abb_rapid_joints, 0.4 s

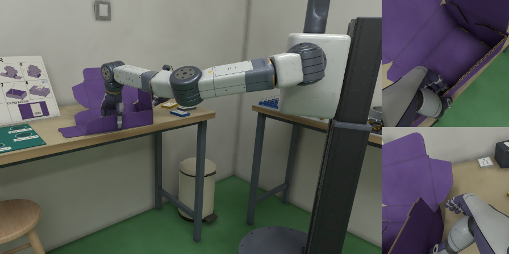R joints 65 21 -76 85 18 -60 132, 713 3 870, 46 64 -62, 77 -63 -8, 90, tips 15 -5 124, 21 100 126, 4 100 126, -13 100 122, -27 100 105. L joints 75 19 -61 40 70 -79 -26, 711 209 835, -25 23 -94, -70 63 34, 0, tips 16 -40 122, 21 -54 121, 5 -54 121, -13 -59 120, -28 -59 109. Torso joints 612. Camera 89 1115 1186, 32 -90 -31, -94 -34 3
T_ROB_R: MoveAbsJ [65.3,21.0,-75.7,84.8,17.8,-60.4,132.5], vmax, fine, tool0;
T_ROB_R: g_MoveTo 89.8;
T_ROB_R: Set_thumb [14.6,-4.7,124.2];
T_ROB_R: Set_index [21.4,100.3,125.7];
T_ROB_R: Set_middle [4.1,99.9,125.6];
T_ROB_R: Set_ring [-12.7,100.2,122.0];
T_ROB_R: Set_little [-27.5,99.5,104.9];
T_ROB_L: MoveAbsJ [75.1,18.8,-60.9,40.2,69.8,-78.6,-26.0], vmax, fine, tool0;
T_ROB_L: g_MoveTo 0.0;
T_ROB_L: Set_thumb [16.3,-39.5,121.8];
T_ROB_L: Set_index [20.7,-54.0,121.4];
T_ROB_L: Set_middle [4.6,-54.1,121.5];
T_ROB_L: Set_ring [-12.6,-59.2,120.0];
T_ROB_L: Set_little [-28.0,-59.5,109.1];
Set_torso [611.7];

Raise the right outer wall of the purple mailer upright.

T_ROB_R: MoveAbsJ [67.8,22.0,-76.9,78.4,33.3,-46.0,117.2], vmax, fine, tool0;
T_ROB_R: g_MoveTo 80.0;
T_ROB_R: Set_thumb [15.6,4.5,125.4];
T_ROB_R: Set_index [21.4,96.5,126.8];
T_ROB_R: Set_middle [4.1,98.9,125.6];
T_ROB_R: Set_ring [-12.7,96.0,122.0];
T_ROB_R: Set_little [-27.4,97.2,106.1];
T_ROB_L: MoveAbsJ [74.2,18.1,-61.4,37.7,69.6,-78.2,-27.7], vmax, fine, tool0;
T_ROB_L: g_MoveTo 0.1;
T_ROB_L: Set_thumb [17.5,-58.5,113.4];
T_ROB_L: Set_index [20.4,-47.7,120.1];
T_ROB_L: Set_middle [3.9,-55.6,121.9];
T_ROB_L: Set_ring [-12.7,-59.6,120.2];
T_ROB_L: Set_little [-27.1,-59.7,109.1];
Set_torso [610.8];
